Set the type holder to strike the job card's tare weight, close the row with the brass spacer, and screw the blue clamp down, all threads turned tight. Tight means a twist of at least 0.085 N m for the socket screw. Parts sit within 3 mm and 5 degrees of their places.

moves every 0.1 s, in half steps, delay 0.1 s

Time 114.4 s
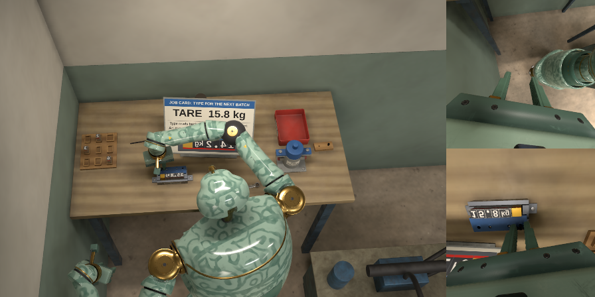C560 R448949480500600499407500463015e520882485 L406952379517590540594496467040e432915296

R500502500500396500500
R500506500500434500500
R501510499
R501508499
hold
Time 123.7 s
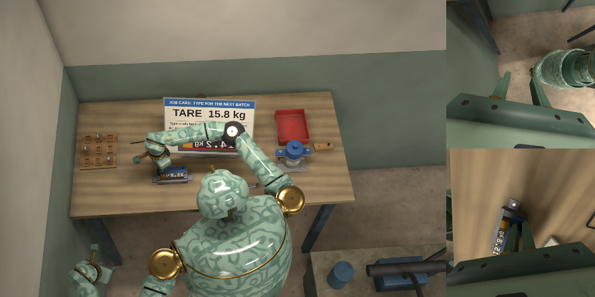C560 R448950480501600499447502584009e519884485 L406952379517590540594496467040e432915296

R500498500501610501500
R500498500501610499500
R500498500501612499500
R500498500501610499500
R500498500500610500500
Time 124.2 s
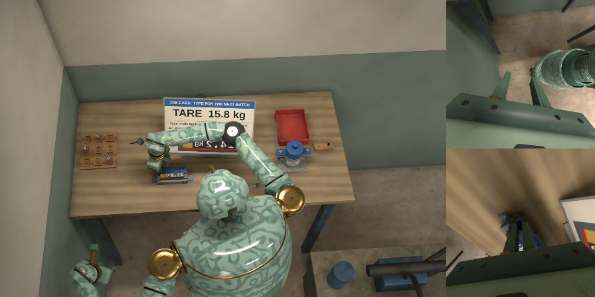C560 R448950480501600499553500585009e519885485 L406952379517590540594496467040e433915296

R500498500500612500500
R500500500501612499500
R500500500501610499500
R500500500501612499500
R500500500500610500500
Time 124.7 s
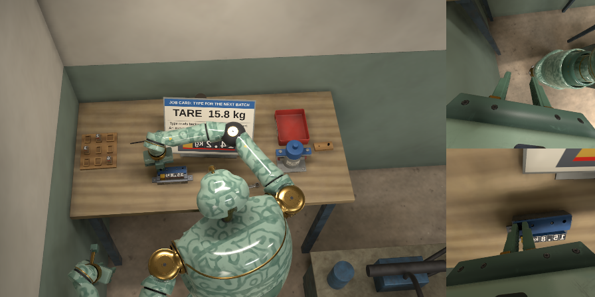C560 R448950480501600499600499509009e520887486 L406952379517590540594496467040e432915296

R500500500500610500500e501514504
R500500500500612500500
R500500500501612499500
R500500500501612499500
R500500500500610500500
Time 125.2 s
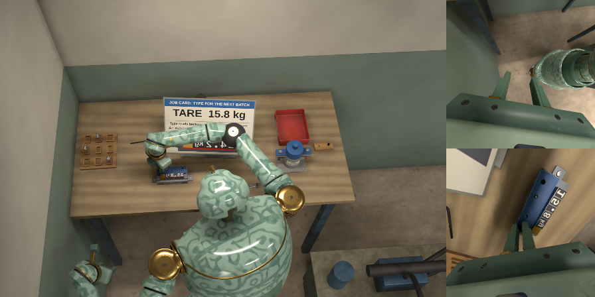C560 R448950480501600499559499419009e520889487 L406952379517590540594496467040e433915296

R501500499500610500500
R501500499500604500500
R501500499500566500500
hold
hold
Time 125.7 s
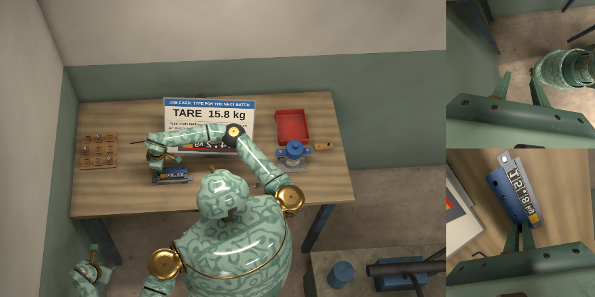C560 R448950481500600499483499401009e520892487 L406952379517590540594496467040e432915296

hold
hold
R501500499500484500510
R501500499500464500507
R500498500500432500500
R500498500500406500500
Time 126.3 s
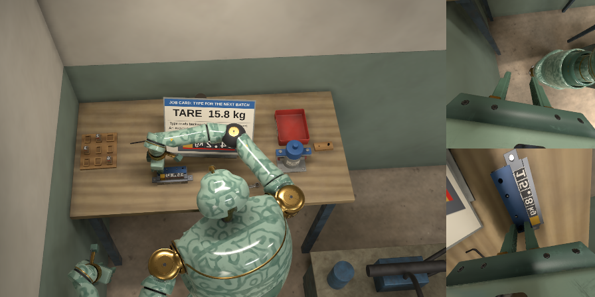C560 R448950480500600499502499400016e520891487 L406952379517590540594496467040e432915296

R500498500500392500500
R500498500499390501500
R500498500499390501500
R501498501500390500500
R501498499501388501500
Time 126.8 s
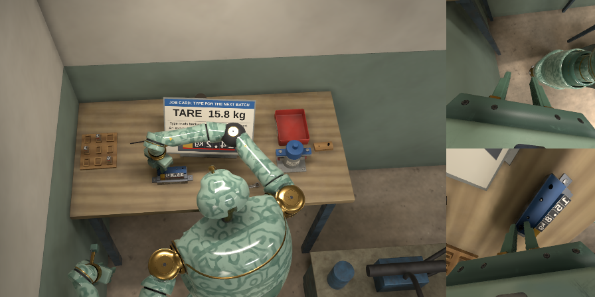C560 R448950481501600499590499456016e520888486 L406952380517590539594496467040e433915296

R501498499500390503500
R500498500499390501500
R500498500500388500500
R500498500500388500500
R501498499500390500500
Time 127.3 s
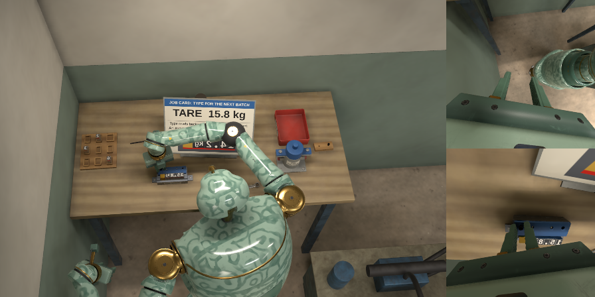C560 R448949480501600499585500553016e519886485 L406952379517590540594496467040e432915296

R501498501500388503500
R500500500500388503500
R501500499500390500500
R501498499500390500500
R500498500499388501500
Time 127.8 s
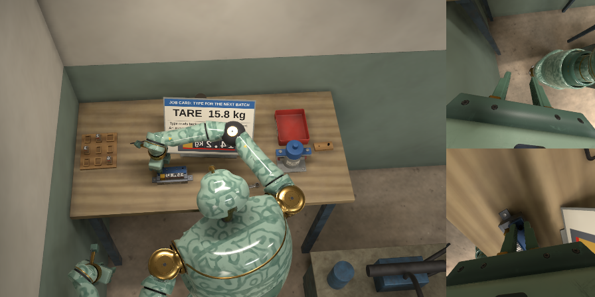C560 R448949480501600499499501600016e519884485 L406952379517590540594496467040e432915296

R500498500499388501500
R501498499500390500500
R501498499500390500500
R500500500499390501500
R500500500499388501500
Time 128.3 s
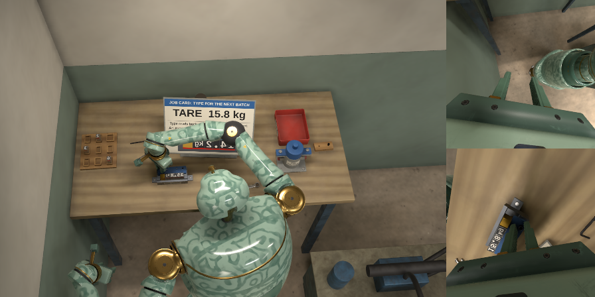C560 R448949480501600499420501559016e519883485 L406952379517590540594496467040e432915296

R500498500501390501500
R501498499501388501500
R501498499500388500500
R503498500500388500500
R500498500500388500500
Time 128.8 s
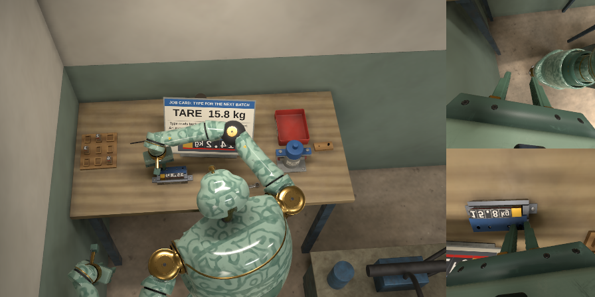C560 R448949480500600499412500452016e519882484 L406952379517590540594496467040e432915296

R500500500500398500500
R500500500500436500500
R501498499500476500500
R501498499
hold
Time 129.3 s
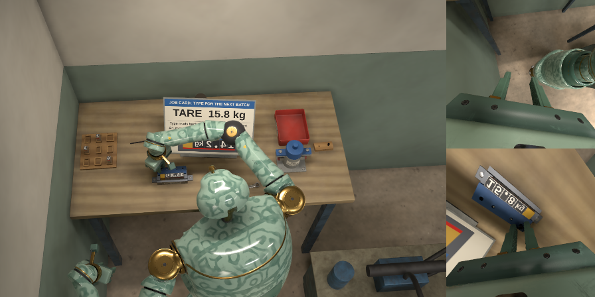C560 R448949480500600500445500416016e519882484 L406952379517590540594496467040e432915296

R500500500500502500484
R500500500500516500500
R501500499500534500500
R501500499500566500500
R501500499499594499500
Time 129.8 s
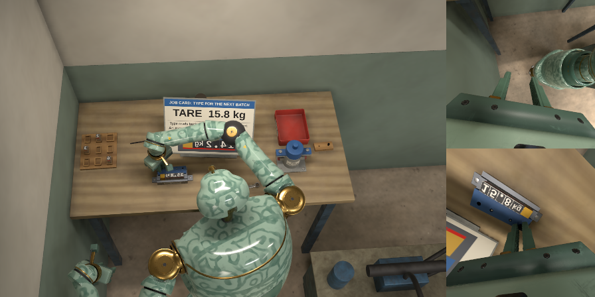C560 R448949481500600500431500428009e519882484 L406952379517590540594496467040e432915296

R501500499499608499500
R501500499500610500500
R501500499500608500500
R501500499500608500500
R500500500501610499500e500510503
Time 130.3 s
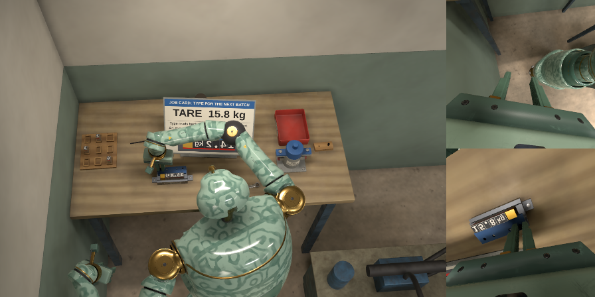C560 R448949481500600499402500517009e519882484 L406952379517590540594496467040e432915296

R500500500501610499500
R500500500500610500500
R500500500500610500500
R500500500500610500500
R500500500500610500500
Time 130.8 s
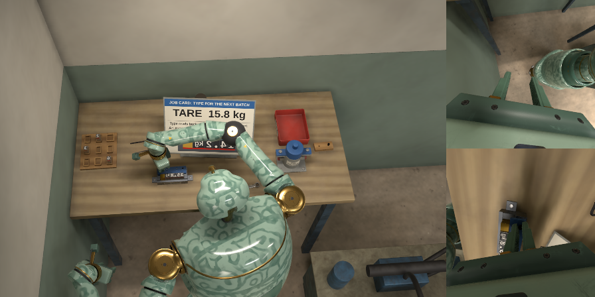C560 R448949480501600499472501596009e520884485 L406952379517590540594496467040e433915296

R500500500500610500500
R500500500500610500500
R500500500501610499500
R500500500501610499500
R500500500500610500500
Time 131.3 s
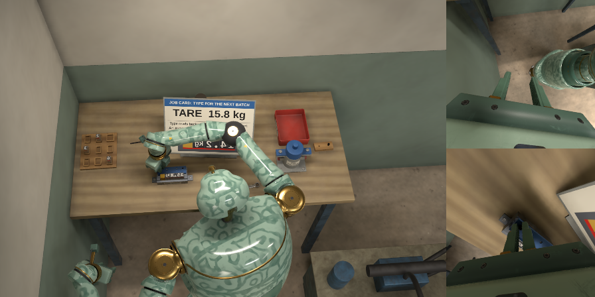C560 R448949480501600499559500581009e520885486 L406952379517590540594496467040e433915296

R500500500500610500500
R500500500500610500500
R500500500500610500500
R500500500500610500500
R500500500500610497500
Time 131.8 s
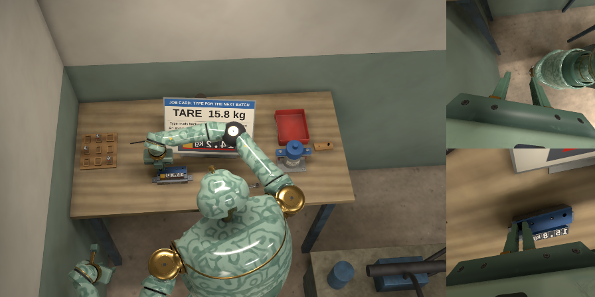C560 R448949480500600499600500494009e520887486 L406952379517590540594496467040e432915296

R500500500500608497500
R500500500500610500500
R500500500500610500500
R500500500500610500500e501516504
R500500500501610499500
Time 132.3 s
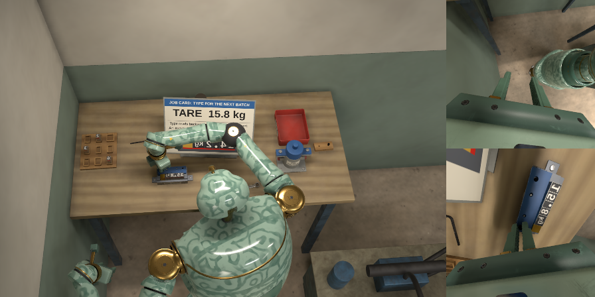C560 R448949480501600499548499412009e520889487 L406952379517590540594496467040e432915296

R500500500500602500500
R500500500500564500500
R501500499500526500500
hold
hold
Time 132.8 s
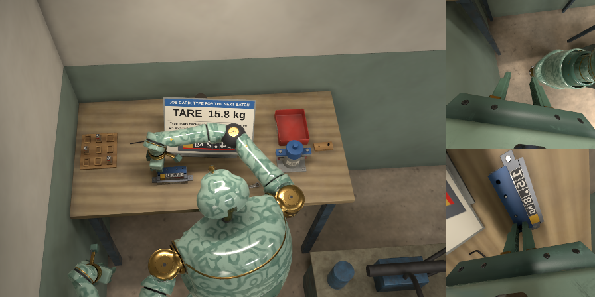C560 R448949481501600499490499401009e520891487 L406952379517590540594496467040e433915296

R500500500500484500510
R500500500500462500507
R501498499500432500500
R501498499499406501500
R500498500499394501500
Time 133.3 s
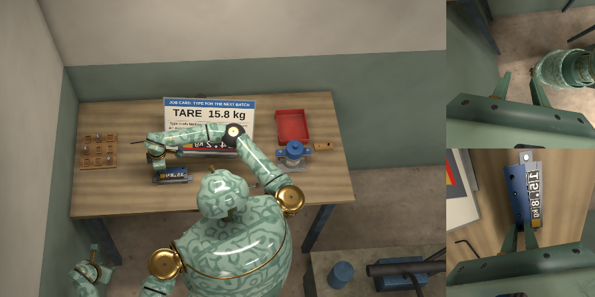C560 R448949480501600499526499403016e520890487 L406952379517590540594496467040e432915296

R500500500500392500500
R501500499501390501500
R500498500500388503500
R501498501499390501500
R500498500500390500500
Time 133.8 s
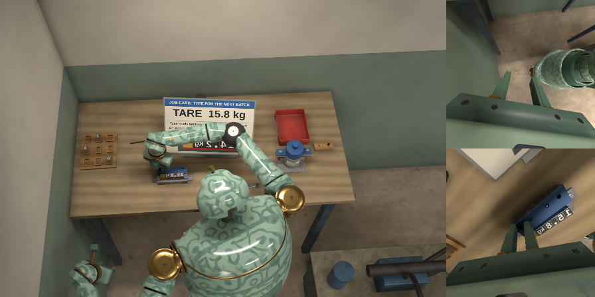C560 R448950481500600499598499480016e520887486 L406952379517590540594496467040e433915296

R501498499500390500500
R501498499501390501500
R501500499499390501500
R500500500499392501500
R500498500500390500500
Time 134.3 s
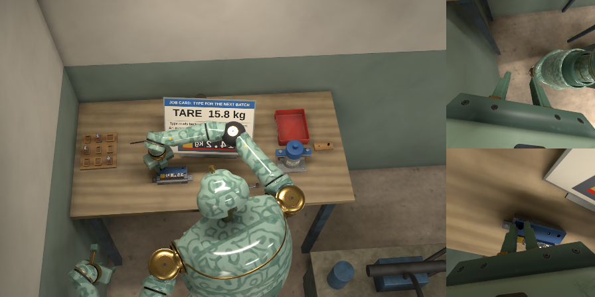C560 R448950480501600499576500565016e520886486 L406952379517590540594496467040e433915296

R500498500501390501500
R500498500500392503500
R501500499499392501500
R501500499500390500500
R500498500500390500500
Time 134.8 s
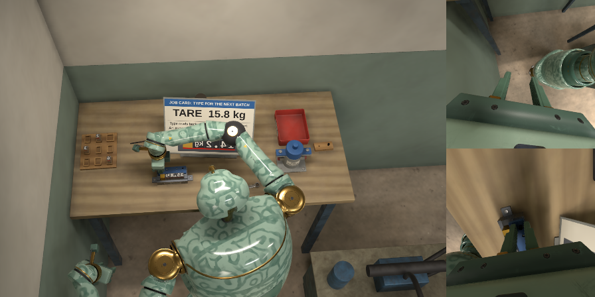C560 R448950480500600499485501599016e520884485 L406952380517590540594496467040e433915296

R500498500500390500500
R501498499499390501500
R501500499499390501500
R501500501500390500500
R500498500500392500500
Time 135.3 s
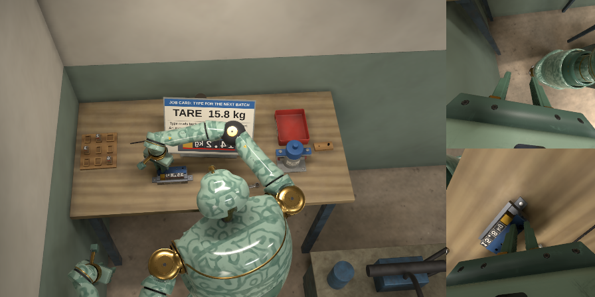C560 R448950480501600499408501540016e519883485 L406952379517590540594496467040e432915296

R500498500499390501500
R501498499499390501500
R503500500501390501500
R500500500501390501500
R500498500500398500500
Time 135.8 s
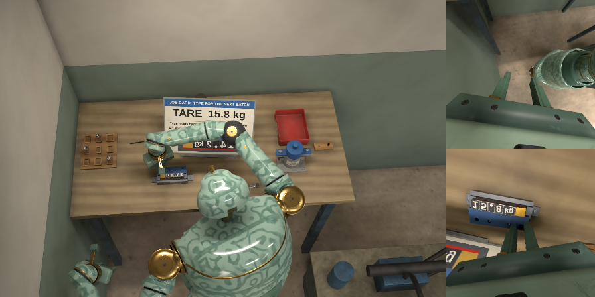C560 R448950481500600499417500444016e519882484 L406952379517590540594496467040e433915296

R500498500500434500500
hold
R501500499
hold
R501500499500502500484
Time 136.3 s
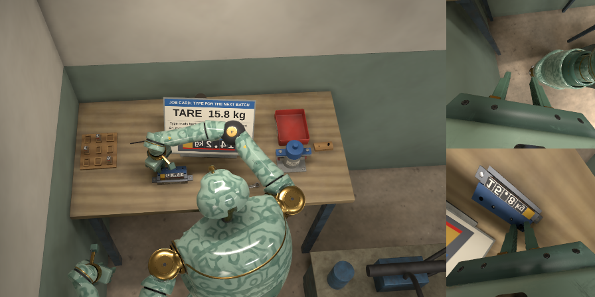C560 R448949481500600499445500417016e519882484 L406952379517590540594496467040e433915296

R501498499500516500500
R500498500500534500500
R500498500500566500500
R500498500500594500500
R500498500500606500500
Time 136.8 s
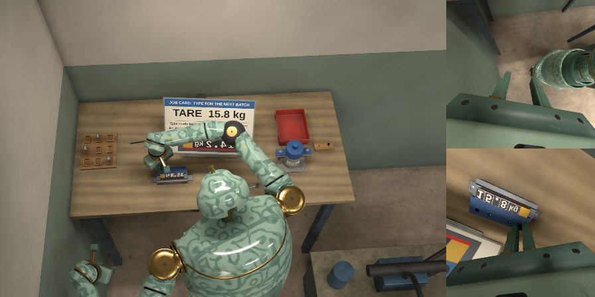C560 R448949481500600499419500441009e519882484 L406952379517590540594496467040e433915296

R500498500500610500500
R500498500500610500500
R500498500500610500500
R500498500500610500500
R500498500500610500500
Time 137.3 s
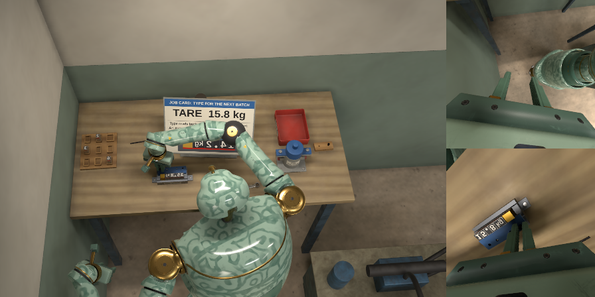C560 R448950481500600499411501546009e519883485 L406952379517590540594496467040e433915296

R500498500501610499500e500510503
R500498500501610499500
R500498500500610500500
R500500500500610500500
R500500500500608500500
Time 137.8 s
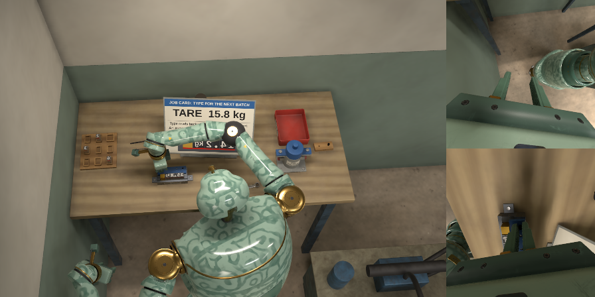C560 R448950480501600499482501598009e519884485 L406952379517590540594496467040e432915296

R500500500500610500500
R500500500500610500500
R500500500500610500500
R500500500501608499500
R500500500501610499500
